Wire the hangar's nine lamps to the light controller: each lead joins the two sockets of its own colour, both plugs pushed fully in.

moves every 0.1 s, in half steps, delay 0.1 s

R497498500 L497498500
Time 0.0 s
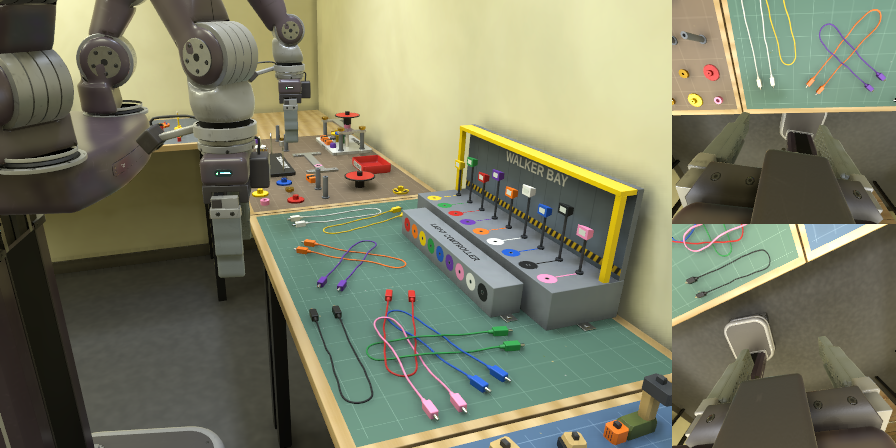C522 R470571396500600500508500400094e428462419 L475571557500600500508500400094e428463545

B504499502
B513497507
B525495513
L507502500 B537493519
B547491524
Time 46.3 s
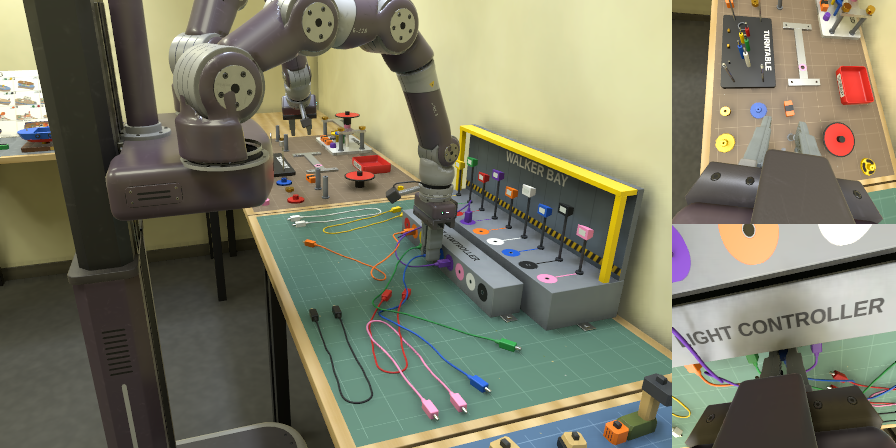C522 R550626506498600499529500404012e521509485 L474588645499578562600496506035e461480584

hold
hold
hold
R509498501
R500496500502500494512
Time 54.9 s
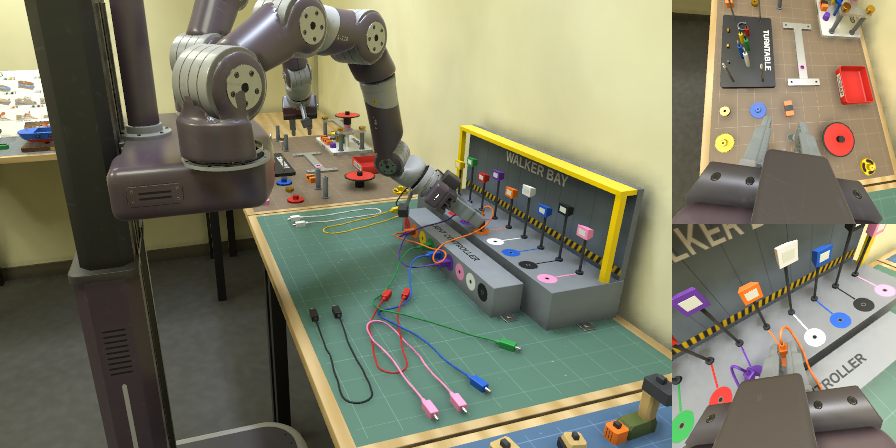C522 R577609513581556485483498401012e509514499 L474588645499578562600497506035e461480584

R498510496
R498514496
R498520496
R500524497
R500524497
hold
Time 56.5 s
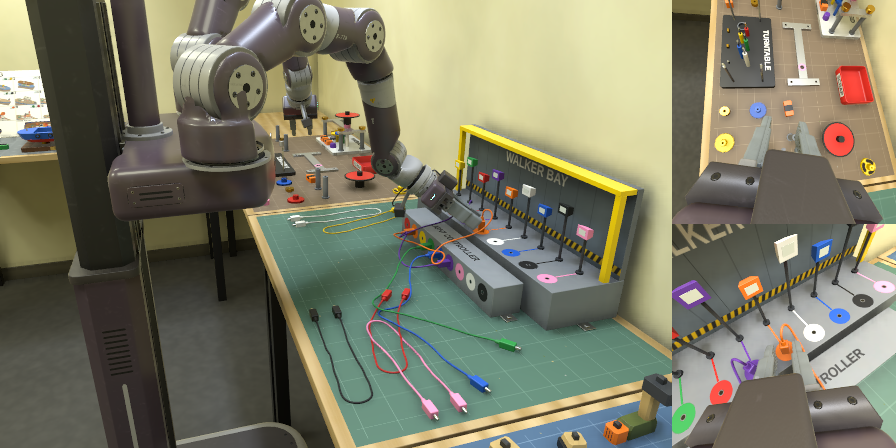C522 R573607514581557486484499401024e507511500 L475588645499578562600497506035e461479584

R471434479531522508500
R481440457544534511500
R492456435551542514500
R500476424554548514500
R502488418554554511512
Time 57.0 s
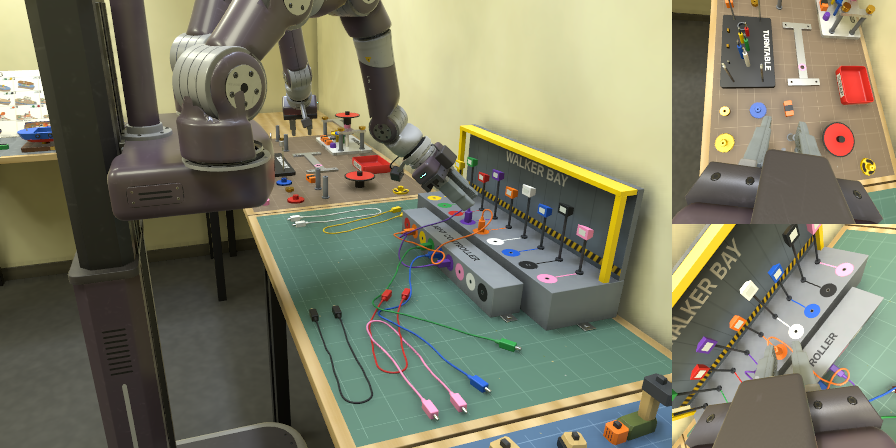C522 R569594502570570488453533418024e506491489 L475588645499578562600497506035e461479584

R502498418550556509500
R501504422547558506500
R500508424544560504500
R500510427542560503500
R499512428540562499500
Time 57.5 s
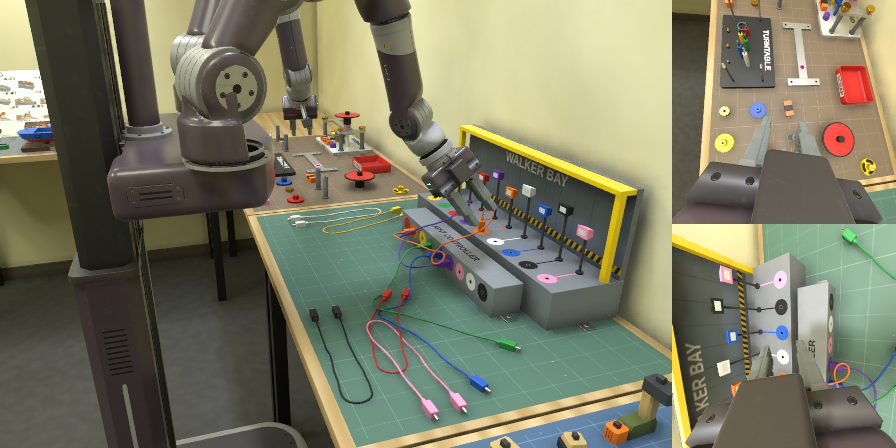C522 R570596482559580486420555475036e510487474 L474588645499578562600497506035e461480584

R500514431540562496500
R500516431538564495500
R499516436535564493500
R499516438534564490500
R498518440534564487500
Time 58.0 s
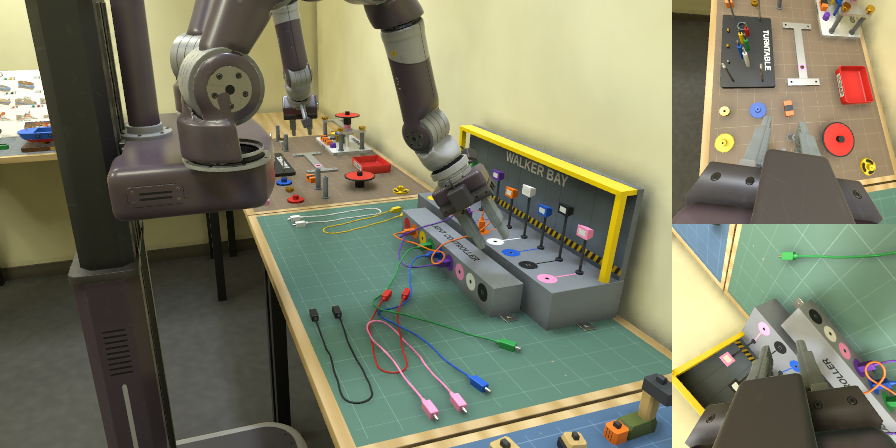C522 R571600464554582481429556542036e512490464 L475588645499578562600497506035e461480584

R498520440533564484500
R497520442533564481500
R498522444533564481500
R497524446531562480500
R497526449531562478500
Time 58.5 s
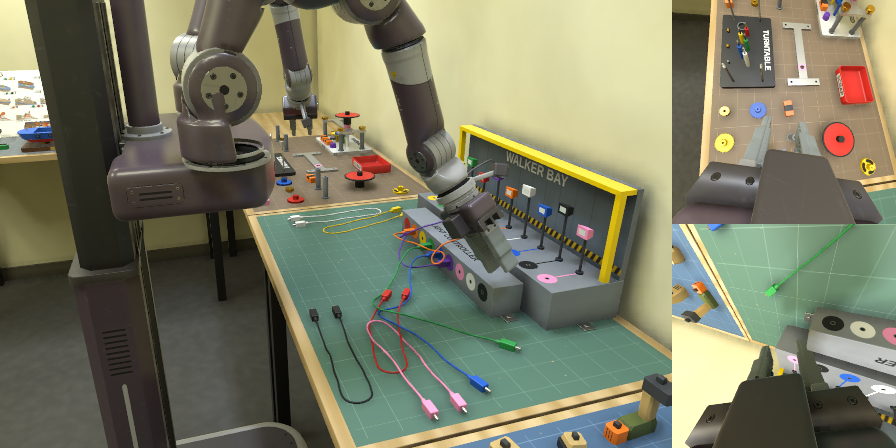C522 R571606449553581474478543588036e510497457 L474588645499578562600497506035e461480584

R496528450532562476500
R496530453533562474500
R496534458532560471500
R497534466528554474500e506540492
R497534473526548477500e512536496 Le503500502
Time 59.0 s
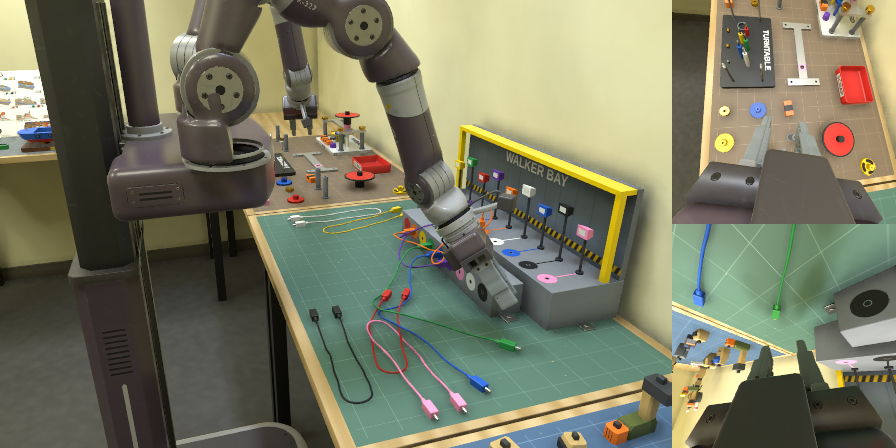C522 R571615438556576467537513592036e508509452 L474588645499578562600497506035e461480584

R499534480518534481500e507538497 Le505500503
R496534488511520488500
R497518493
R497504498
R497500500500500500500
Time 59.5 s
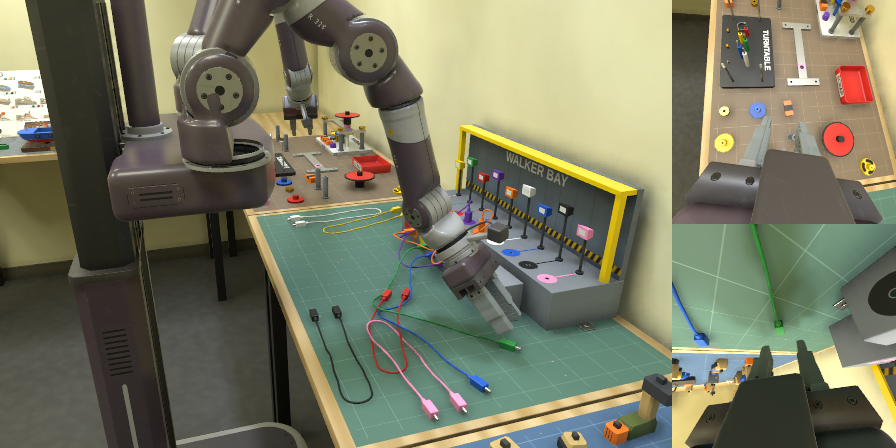C522 R571622435557574464553500585036e509515451 L475588645499578562600497506035e461479584

hold
hold
R498512496499504502490
R497526493498506503500
R499530494499506502500
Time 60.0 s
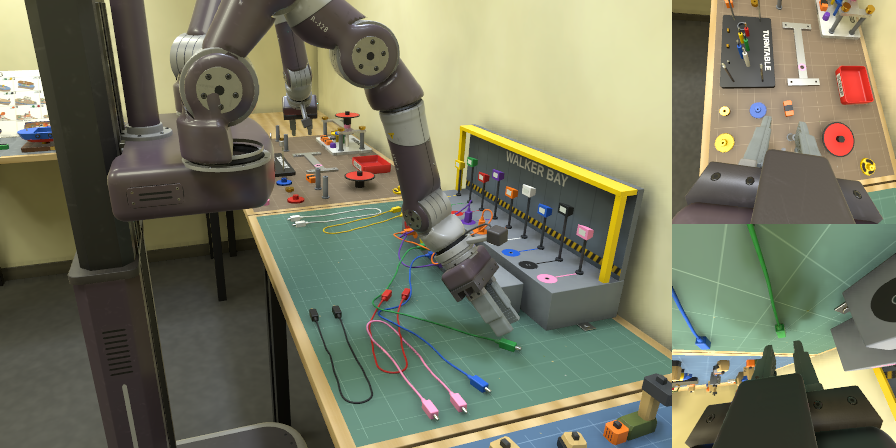C522 R570625435555575462556502583026e511518452 L474588645499578562600497506035e461479584

R498530496
R498522499
R498514499
R498506499
hold
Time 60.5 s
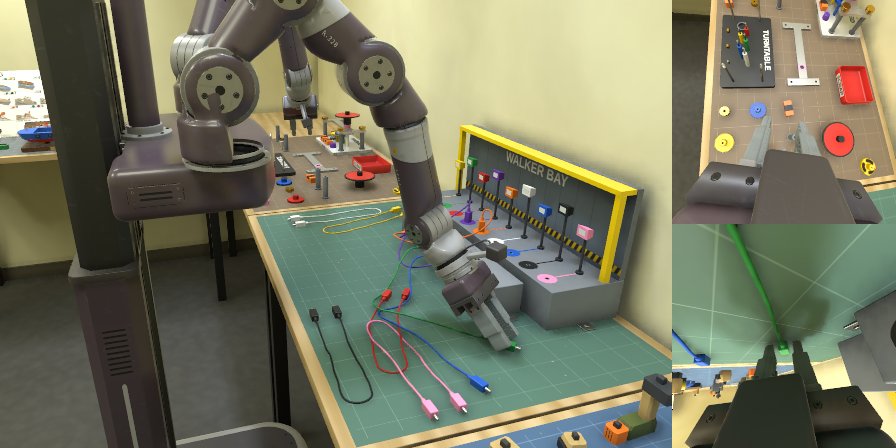C522 R570631434554575461557502582026e512523453 L475588645499578562600497506035e461479584

hold
R498498499500500500474
hold
hold
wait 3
R483484496497496500500
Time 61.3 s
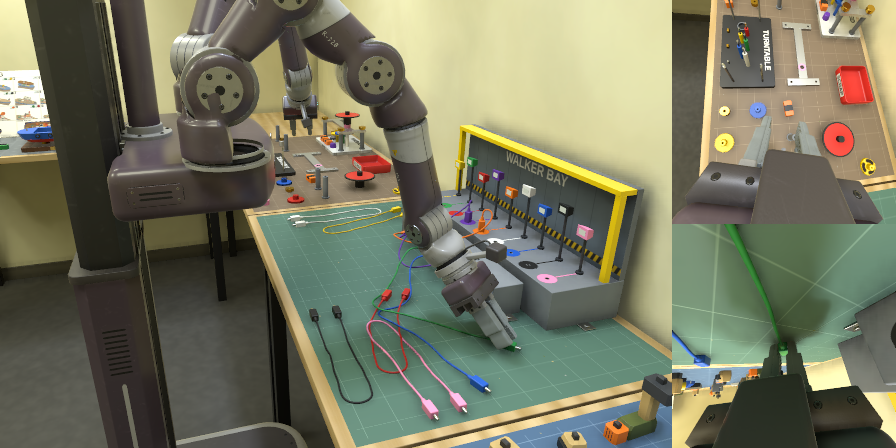C522 R570631434554575461557502582012e512523453 L475588645499578562600497506035e461479584

R466466493492492504500
R445444495480486511500e486440512 Le497502493
R426426501466478517500e485424528 Le496504492
R415418516455470522500
R412418531450466526500
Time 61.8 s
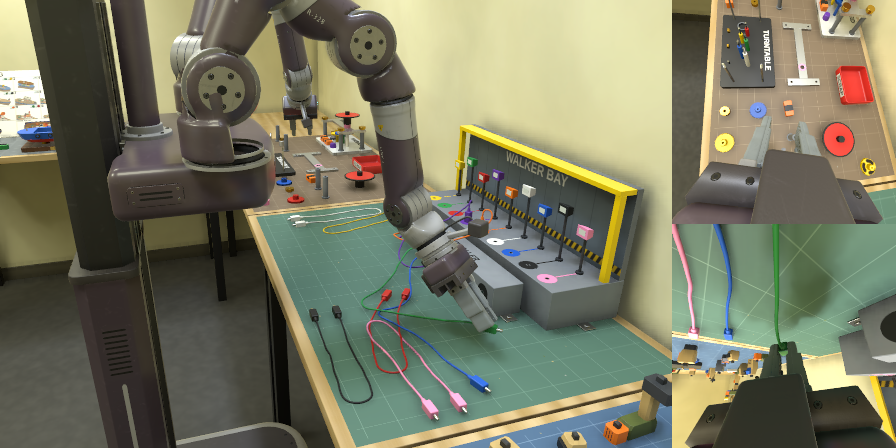C522 R557617434553572455543522587012e506507457 L474587645499578563600497506035e460480583

R416424546446464531500
R425430557449462535500
R433436570451458534500
R440442578453456535500
R449448586457452536500
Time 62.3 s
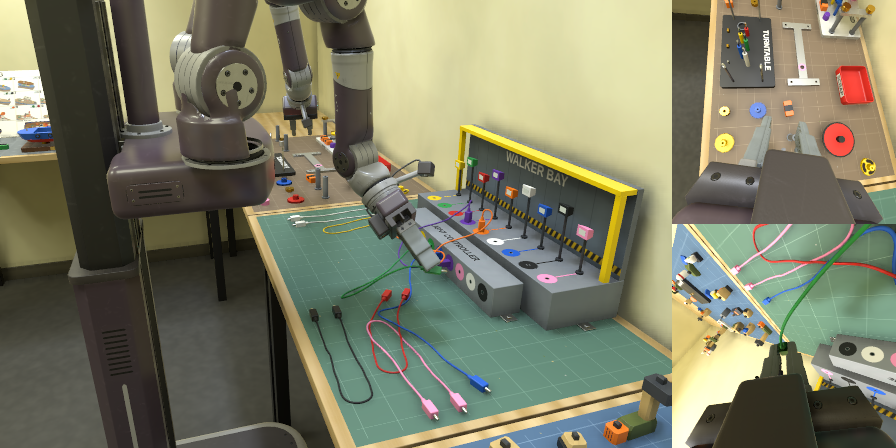C522 R536597450554563444499567574012e495492477 L475588645499578562600497506035e461480583

R457454592460450536500
R466462596464446533500
R474468602467444533500
R485474604469442530500
R493478607470438528500
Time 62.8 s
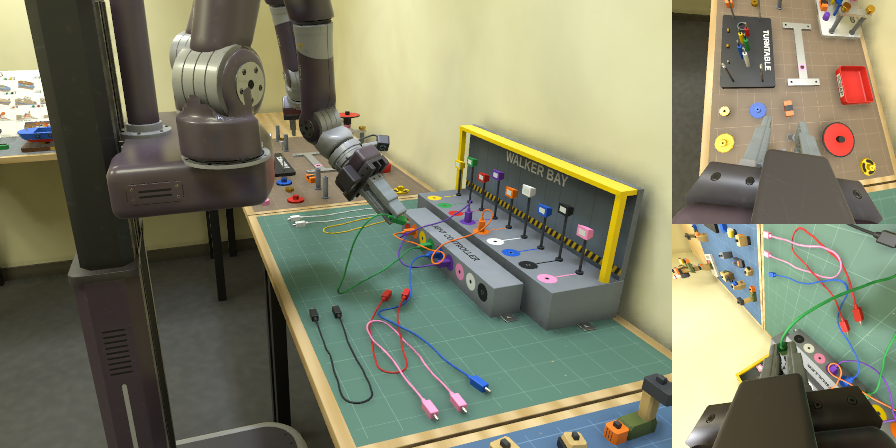C522 R527587476561561450449579534012e482484491 L474588645499578562600497506035e461480583

R501482609470436525500
R510488607469436522500
R518494606467438519500
R524498605466438517500
R530504602463438518500
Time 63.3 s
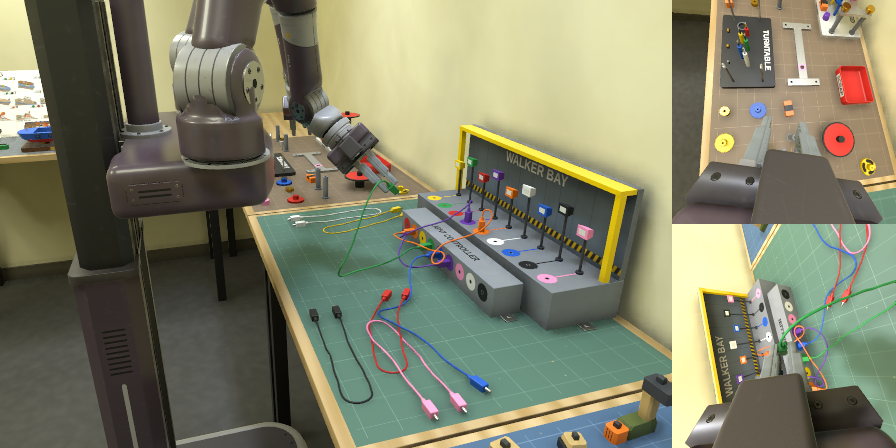C522 R529584504571563469430567475012e478484498 L474588645499578562600497506035e461480583

R537508600460440516500
R548516598458442514500
R555522595456442513500
R565530592454444514500
R571536590454446514500
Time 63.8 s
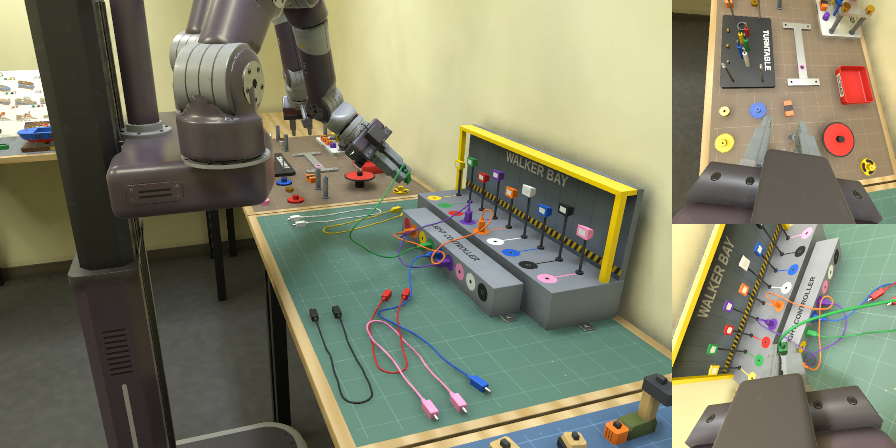C522 R541589531574564481450535421012e485495507 L475588645499578562600497506035e461480583

R574542582459452513500
R577546571463458511500
R568544556474468506500
R556540542483478503500
R541530529492488501500
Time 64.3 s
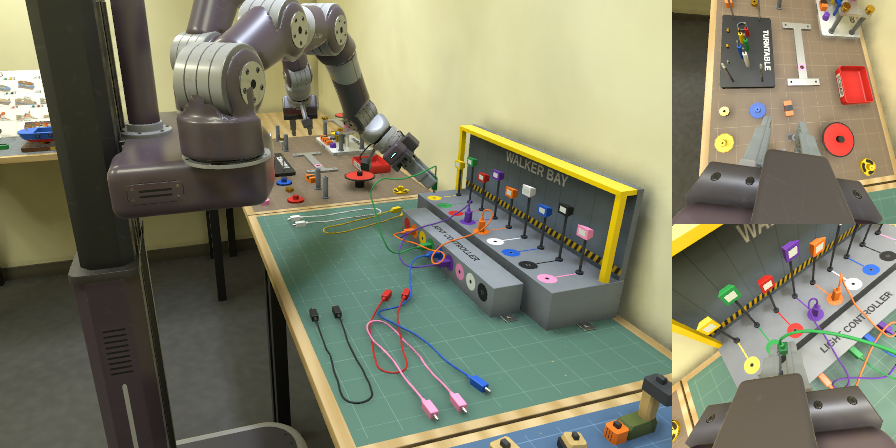C522 R560601550573567485480500402012e494517513 L475588645499578562600497506035e461480583

R527520517
R513510509
hold
hold
hold
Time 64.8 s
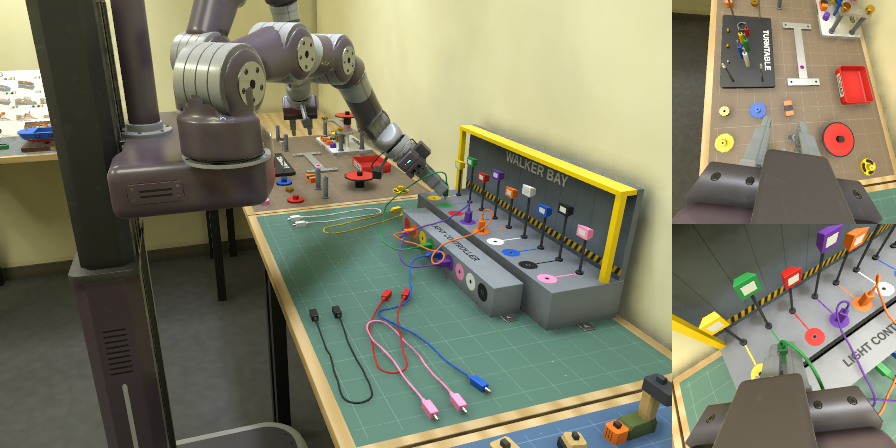C522 R565605554573567486483498401012e496524513 L474588645499578562600497506035e460480583

hold
R500498497
hold
hold
hold
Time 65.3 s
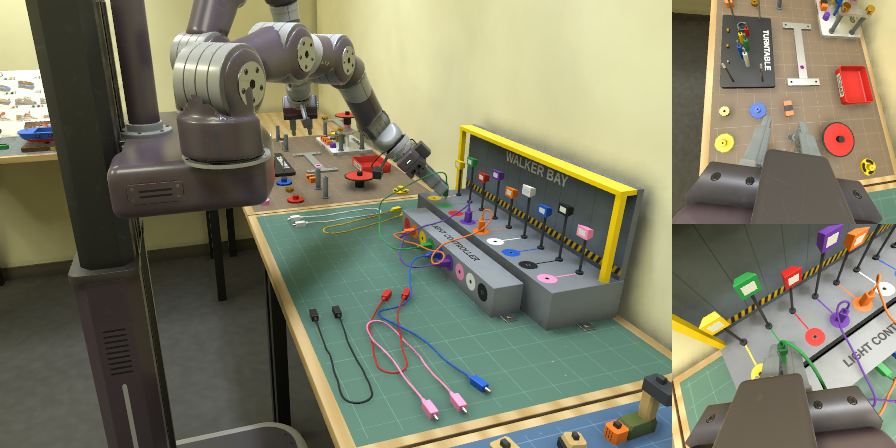C522 R565605554573567486483498401012e496524513 L475588645499578562600497506035e461480583

hold
hold
hold
R497504493
R497512490501498498500
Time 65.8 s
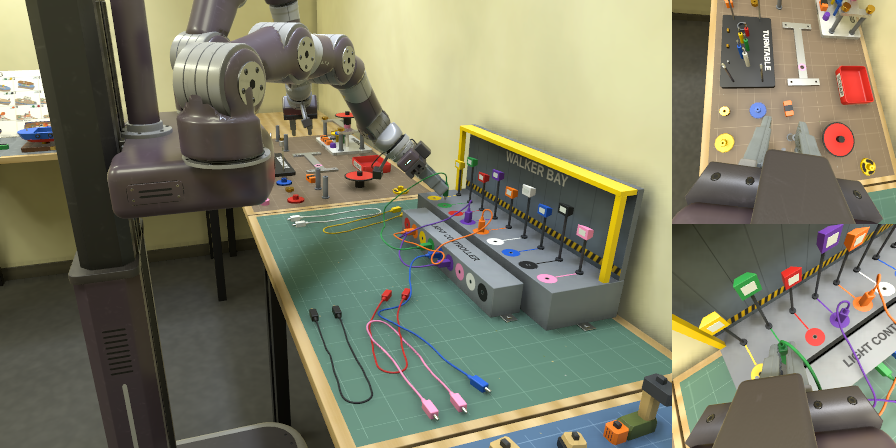C522 R565606554573567486483498401012e496524513 L475588645499578562600497506035e461480583

R496512492
R498510496
R498512496
R500516497
R500520497
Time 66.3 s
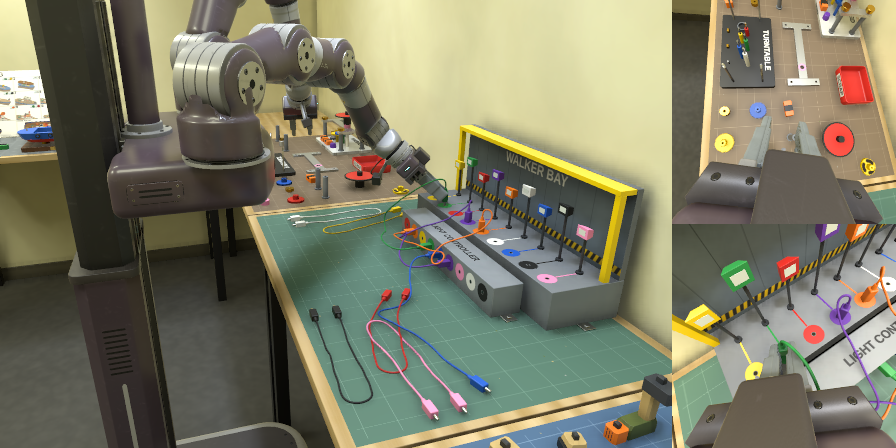C522 R565609553574566487484498401012e496527513 L474588645499578562600497506035e461480583

R499524494
R499522494
hold
hold
hold
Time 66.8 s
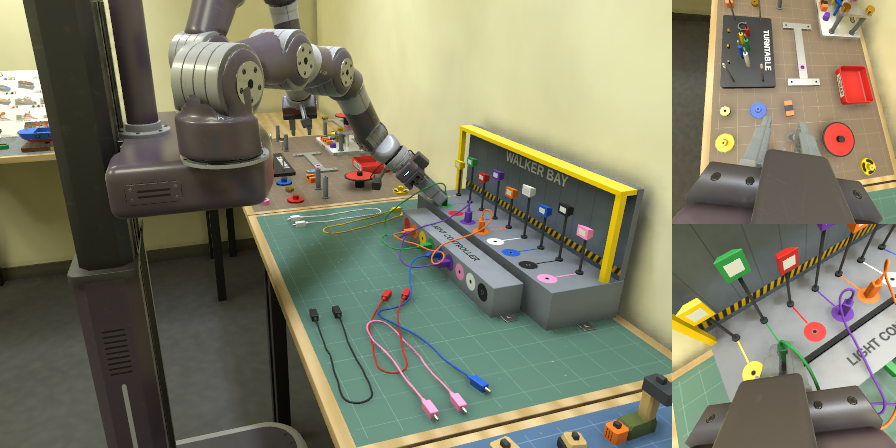C522 R565611553575565487484499401012e496530513 L474588645499578562600496506035e461480583

hold
hold
R498506496
R497498498500500503512
hold
R498496499
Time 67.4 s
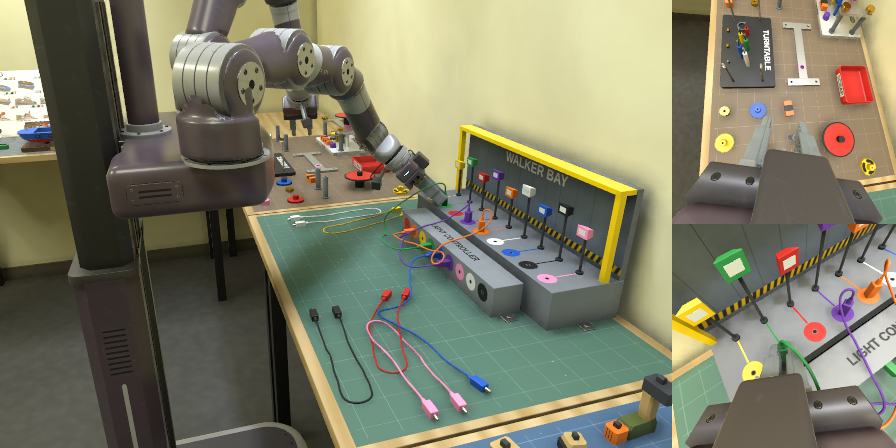C522 R565611553574566487484499401024e496529513 L475588645499578562600497506035e461480583

R497494498
R494492498
R483480500
R471464499499502502500
R466446479498510503500
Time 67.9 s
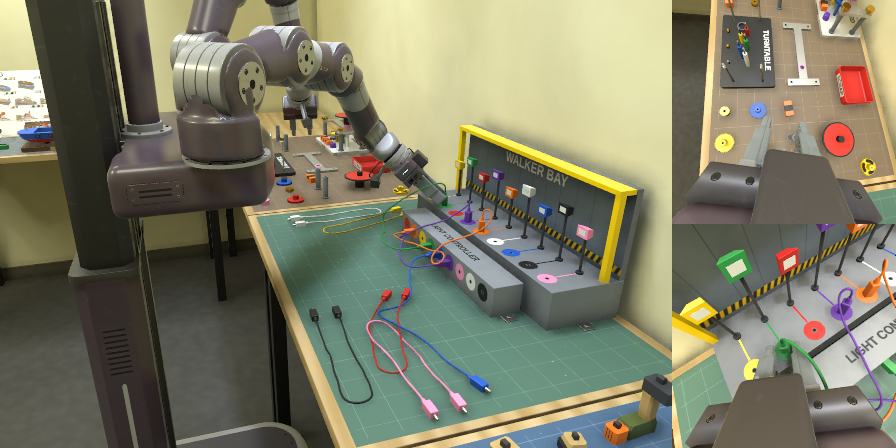C522 R562609554574566487484499401024e494524514 L475588645499578562600497506035e461480583

R468438448498518503500
R476444409499524504500
R482458380500528507500
R486472368505528506500
R488484364511526505512
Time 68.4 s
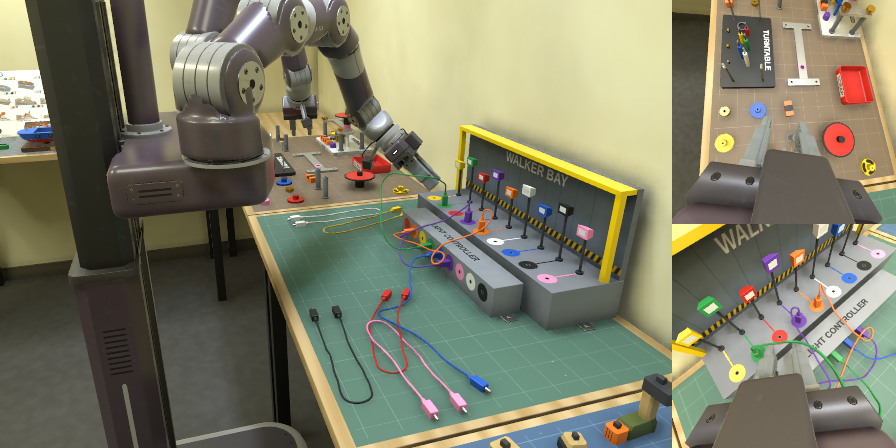C522 R556595534568569475467498406024e495500507 L474588645499578562600497506035e461480583

R488492364515524506500
R487498366520520507500
R490504365524518507500
R489506367529518508500
R486510368532518510500
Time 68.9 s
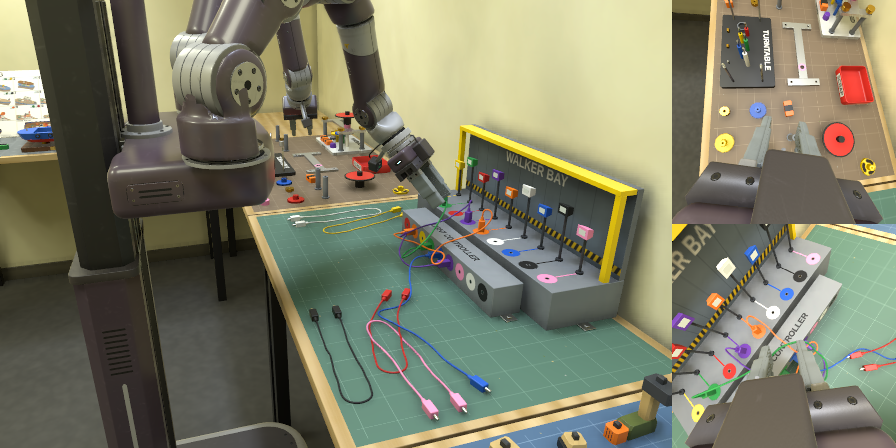C522 R554594499559577477450513414036e501485488 L474588645499578562600497506035e461480583

R485512369534518511500
R485516372532518513500
R483518378528516515500
R482518380526516516500
R483520382522518518500
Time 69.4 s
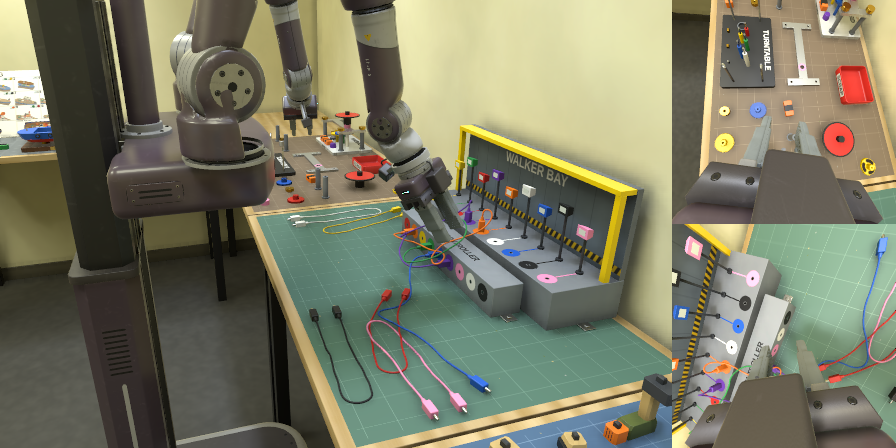C522 R551598465547588494435530430036e501482457 L475588645499578562600497506035e460480583

R482522380518520520500
R482526380514522522500
R480530376508524523500e507524431
R480534373504524525500
R480540376498526528500
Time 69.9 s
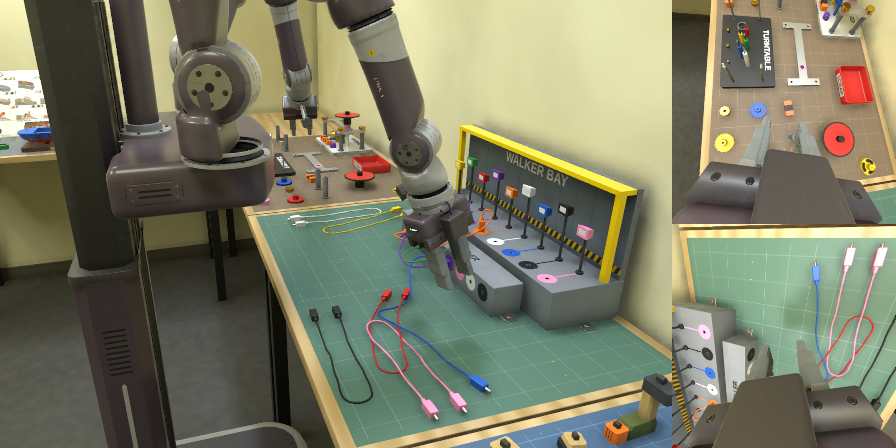C522 R547605433528596500417524449036e500489435 L474587645499578562600496506035e461480584

R479546380492528529500e588516425
R479554392489524526500e546546442 Le500502497
R477556401488522524500
R487550432491514513500
R495544465
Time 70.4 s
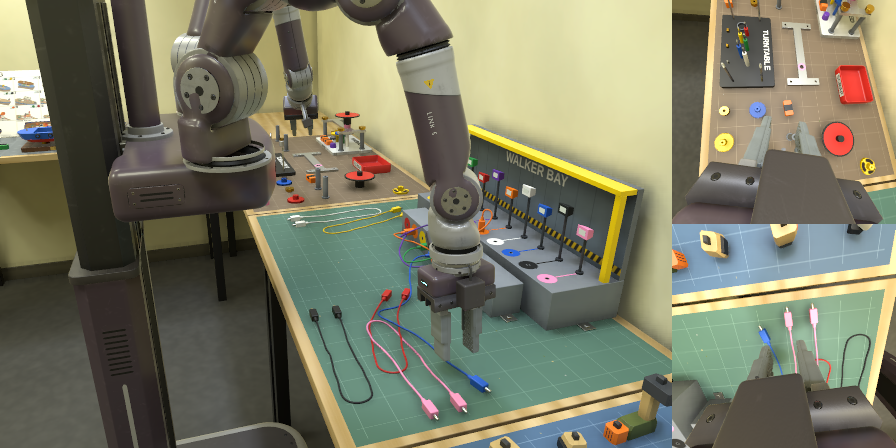C522 R542619404504600492405501469036e513499420 L475587645499578562600497506035e460480583

R501528488
hold
R502500501
hold
hold
